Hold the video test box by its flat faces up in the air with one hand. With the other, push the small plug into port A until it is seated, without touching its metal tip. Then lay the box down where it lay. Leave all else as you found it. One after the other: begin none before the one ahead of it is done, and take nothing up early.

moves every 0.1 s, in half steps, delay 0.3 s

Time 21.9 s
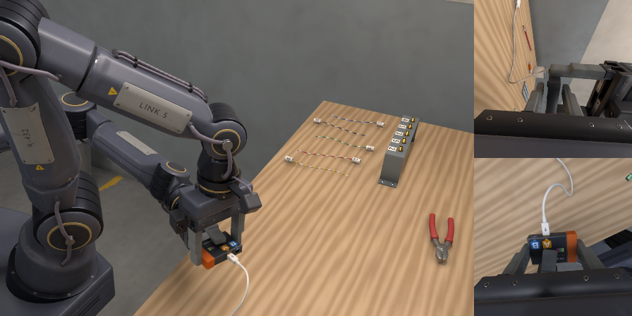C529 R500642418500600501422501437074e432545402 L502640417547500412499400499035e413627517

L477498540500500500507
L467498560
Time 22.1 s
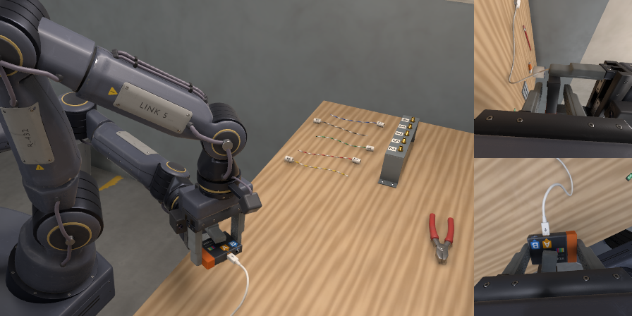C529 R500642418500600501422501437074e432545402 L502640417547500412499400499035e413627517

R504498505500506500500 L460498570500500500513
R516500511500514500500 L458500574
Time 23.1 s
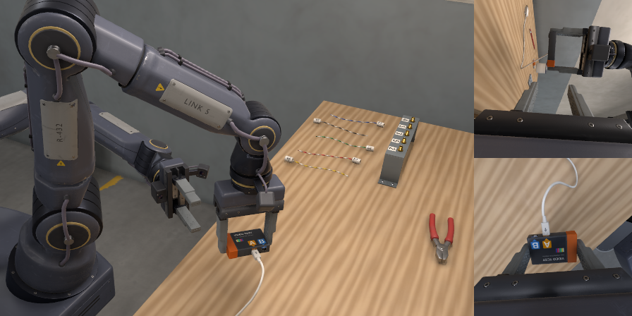C529 R516644428500600500402500479074e453545409 L489640440547501412499400499050e397624534

R562506536500554500500 L497498500
R562504536500556500500
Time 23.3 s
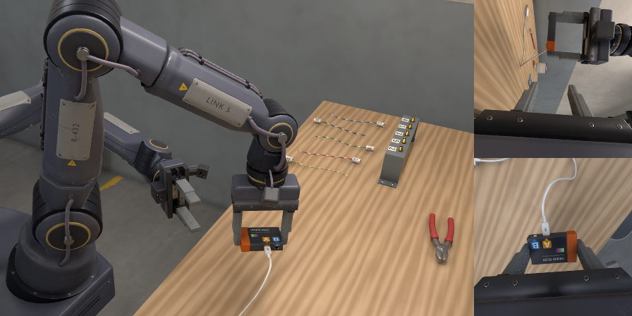C529 R521644431500600500400500495074e456546410 L489640440547501412499400499050e397624534

R560504537500554497500
R560506537499554498500
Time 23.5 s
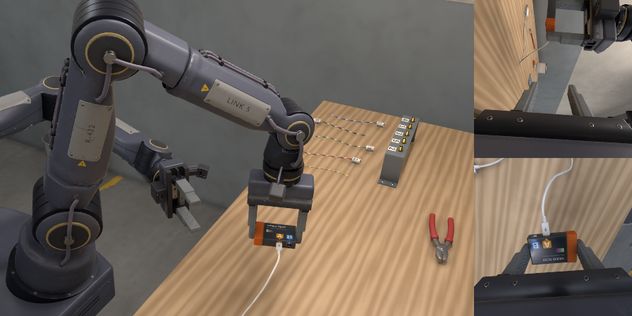C529 R528645435500600500401500515074e464548412 L489640440547501412499400499050e397624534

R559510536500552500500
R559518536502548499500
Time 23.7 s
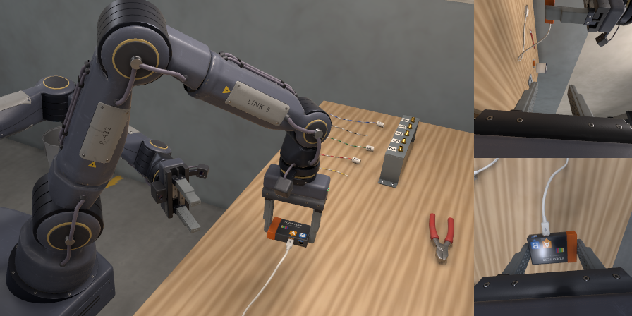C529 R535646439499600500407499536074e470550415 L489640441547501412499400499050e397624534

R557532533500544497500
R554546532499538498500
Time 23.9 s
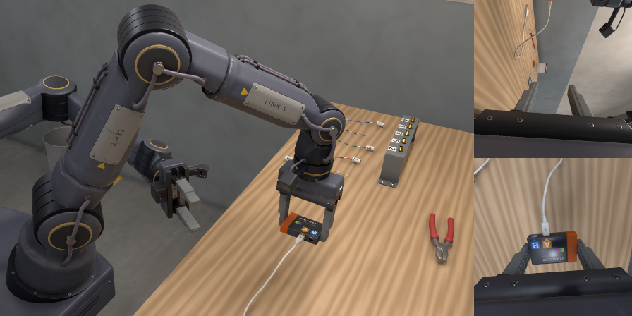C529 R542647443499600499416500555074e477553419 L489640441547501412499400499050e397624534

R553554531500536500500e560552533
R549554529502534499500e554554529
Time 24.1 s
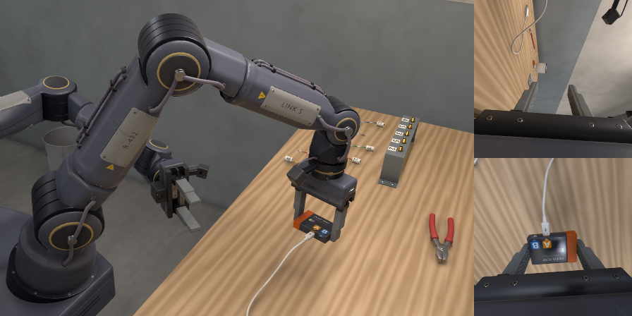C529 R549649447499600500428500569074e483557422 L489640441547501412499400499050e397624534

R542546523502528499500e546548528
R530532520499520498500e532538523
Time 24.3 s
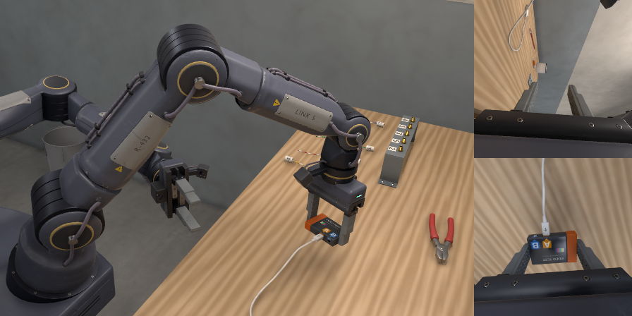C529 R557656452499600499442500581074e493565428 L489640441547501412499400499050e397624534

R517518510499512498500e518524514
R505506504
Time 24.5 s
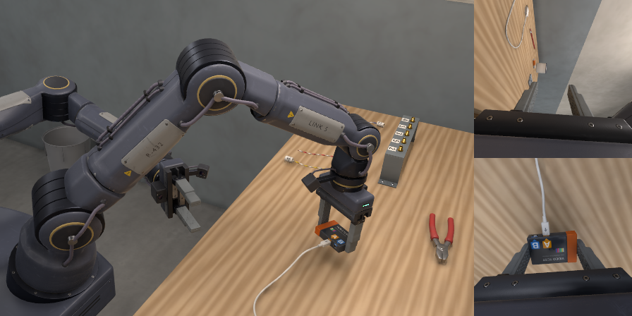C529 R562661454499600500451500587074e495567430 L489640441547501412499400499050e397624534

hold
hold
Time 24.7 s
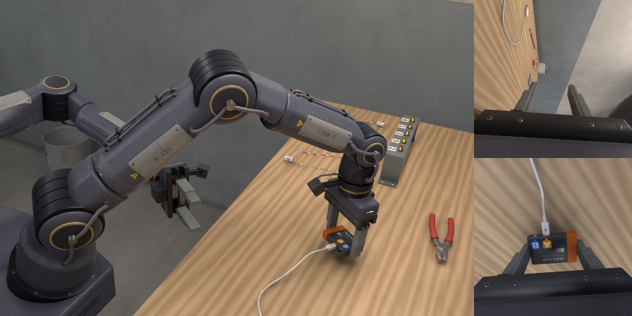C529 R565665457499600499458500591074e499572433 L489640441547501412499400499050e397624534

hold
R496512501
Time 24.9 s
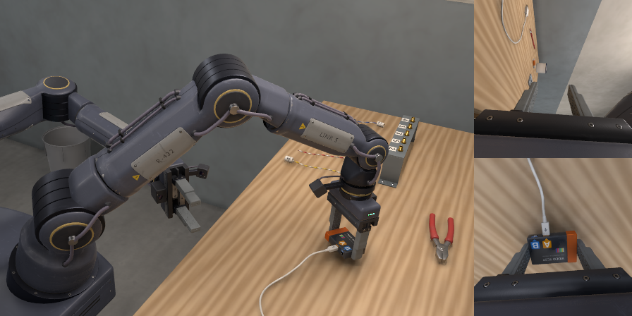C529 R566666457499600499460500592074e500573433 L489640441547501412499400499050e397624534

R494524502502500499500
R496522501
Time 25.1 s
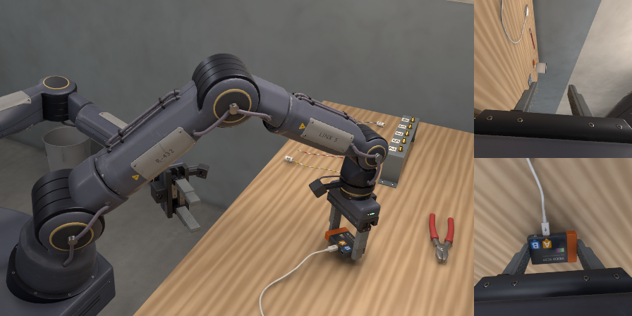C529 R566666457500600500460500591074e500573433 L489640441547501412499400499050e397624534

R497512500
hold
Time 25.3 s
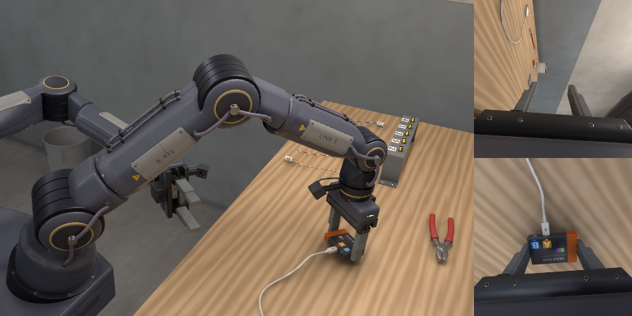C529 R566668457499600500460500591074e500573434 L489640441547501412499400499050e397624534

hold
hold
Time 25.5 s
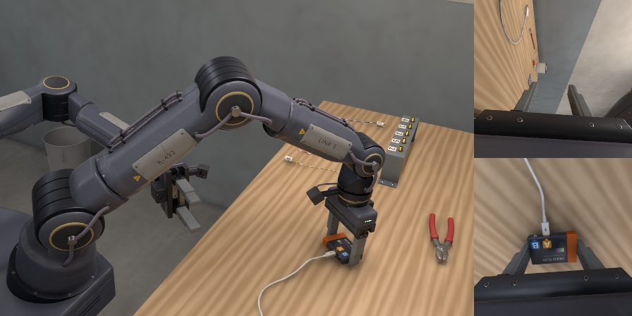C529 R566671458500600500460500591074e501574434 L489640441547501412499400499050e397624534

R497498500499500498516
hold
R497498500500500500500
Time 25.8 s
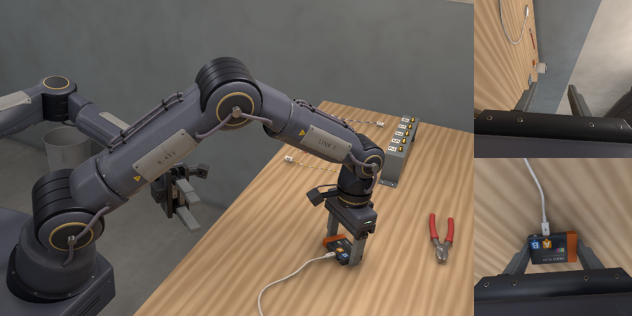C529 R566671458500600500460500591074e501574434 L489640441547501412499400499050e397624534

hold
hold
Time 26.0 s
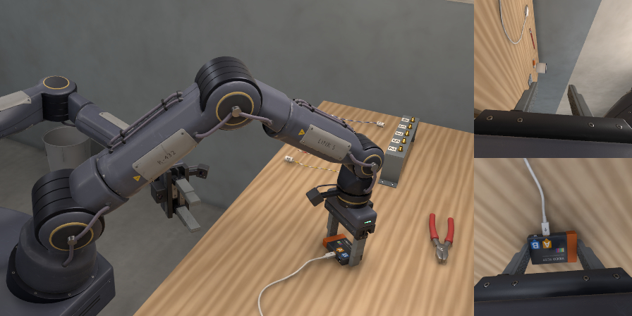C529 R566671458501600500460500591074e501574434 L489640441547501412499400499050e397624534

hold
R499486498500500500503
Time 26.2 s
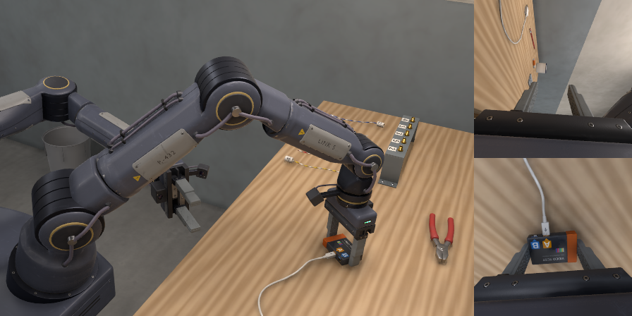C529 R566671458500600500460500591078e501574434 L489640441547501412499400499050e397624534

R499464498
R497434500500500500508
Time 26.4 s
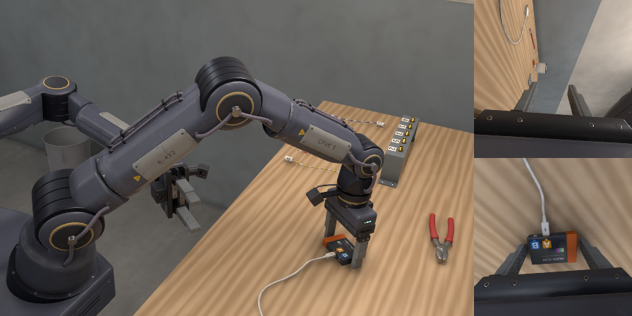C529 R566671458500600500460500591090e501574434 L489640441547501412499400499050e397624534

R497406500
R496404498500500500504
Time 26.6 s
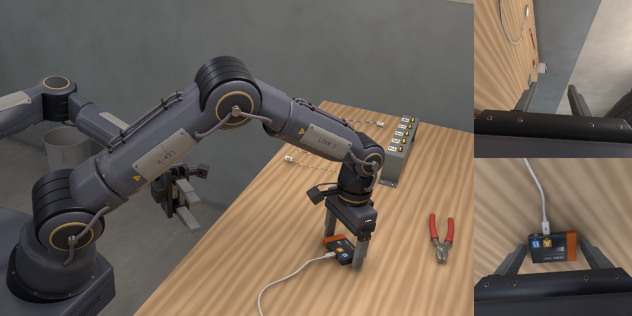C529 R566669457500600500460500591093e501574434 L489640441547501412499400499050e397624534

R498424497
R499456498
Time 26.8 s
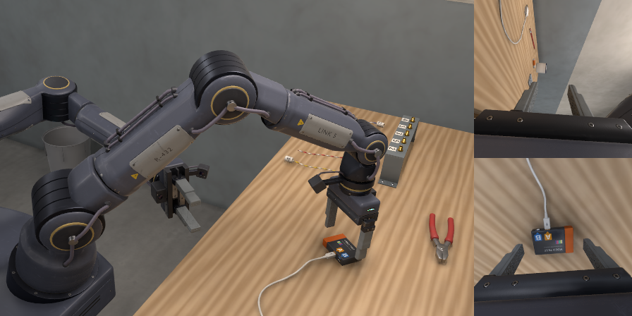C529 R566661458500600500460500591101e499571433 L489640441547501412499400499050e397624534

R498482501
hold
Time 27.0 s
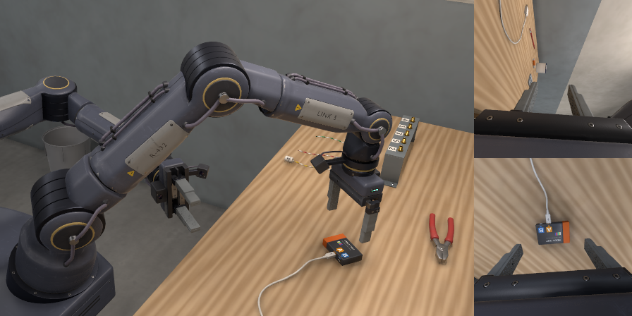C529 R566651457500600500460500591105e496568432 L489640441547501412499400499050e397624534

hold
hold
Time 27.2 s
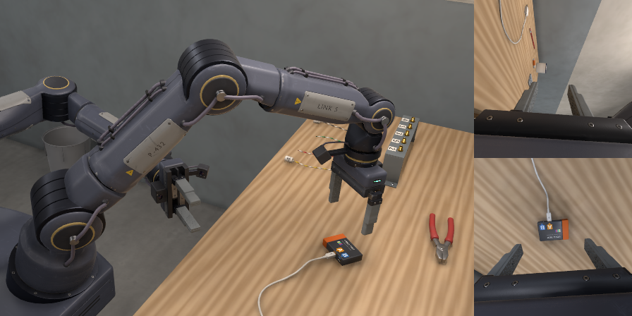C529 R566647457500600500460500591105e495567432 L489640441547501412499400499050e397624534

hold
hold
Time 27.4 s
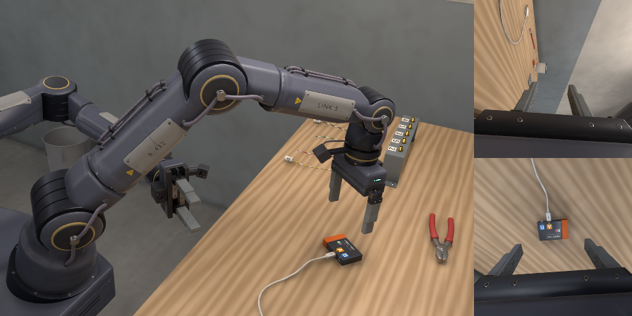C529 R566647458500600500460500591105e495567432 L489640441547501412499400499050e397624534

hold
hold
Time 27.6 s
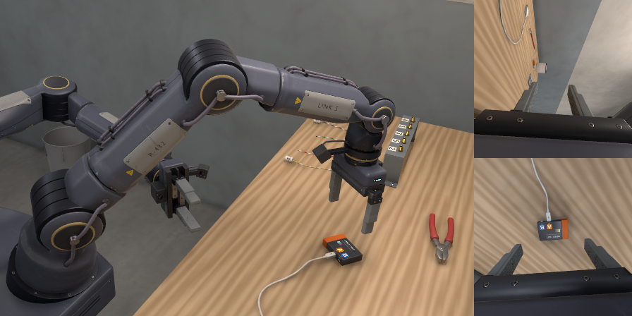C529 R566647458500600500460500591105e495567432 L489640441547501412499400499050e397624534

hold
hold
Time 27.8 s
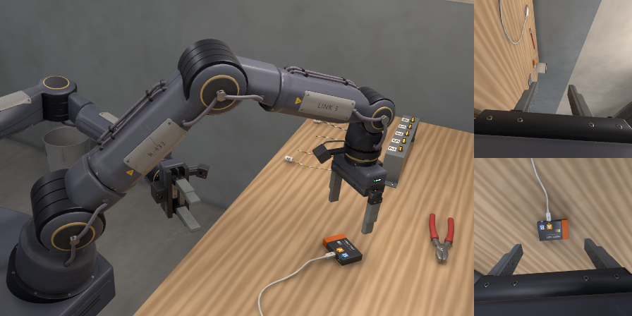C529 R566647458500600500460500591105e495567432 L489640441547501412499400499050e397624534

hold
hold
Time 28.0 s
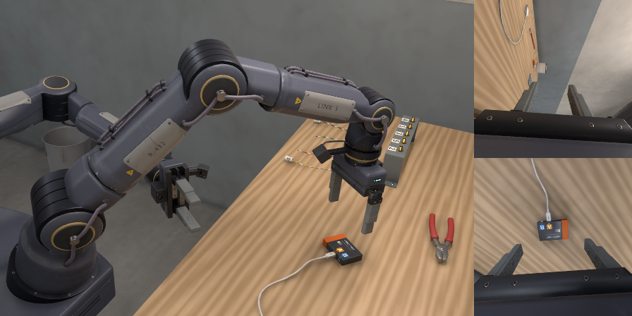C529 R566647457500600500460500591105e495567432 L489640441547501412499400499050e397624534

done
